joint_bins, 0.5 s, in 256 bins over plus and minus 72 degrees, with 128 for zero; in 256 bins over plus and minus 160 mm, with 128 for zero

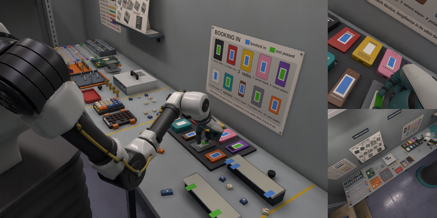R joints 24 8 83 -2 -75 33, 565 -304 40, 0 18 -98, 85 -51 -10, 10, tips 15 29 125, 15 64 126, 7 44 74, -10 40 66, -21 39 59. Torso joints 376. Base. Camera -227 -564 634, 77 42 -49, 48 -88 1

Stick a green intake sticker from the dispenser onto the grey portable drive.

128 128 128 128 128 128 25 128 129 128 128 128 128 128 128 128 128 128 128 128 128 128 128 128 128 128
